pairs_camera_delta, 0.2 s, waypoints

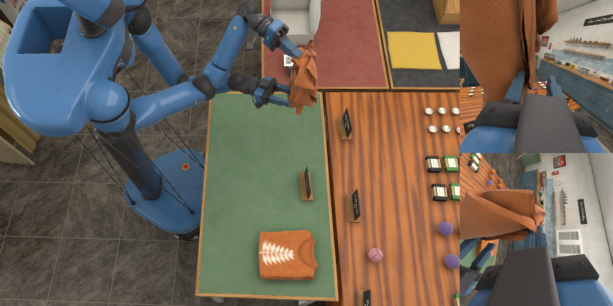R 220 -323 1234, 71 69 -13, 11 -29 -95, 5. L 218 -204 1378, 85 34 -40, -48 80 -36, 47. Base. Camera 1699, -5 -43 -90

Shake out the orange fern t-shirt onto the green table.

R: position x=+0 y=+0 z=+0 rotation rx=+0.1 ry=+0.1 rz=+0.0 grip=-2 | L: position x=+2 y=+1 z=-1 rotation rx=+0.0 ry=+0.0 rz=+0.0 grip=+1 | base forward=+0 left=+0 turn_left=+0.0
